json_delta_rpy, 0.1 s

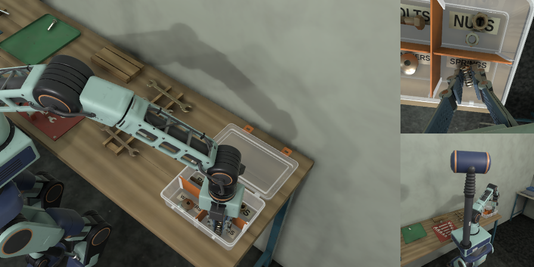R 274 -585 828, 0 0 -100, 40 -92 0, 18. Base. Camera -140 -866 1851, 48 40 -79, 64 -77 0

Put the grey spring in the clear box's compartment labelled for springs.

{"arm": {"grip": 0.24}}
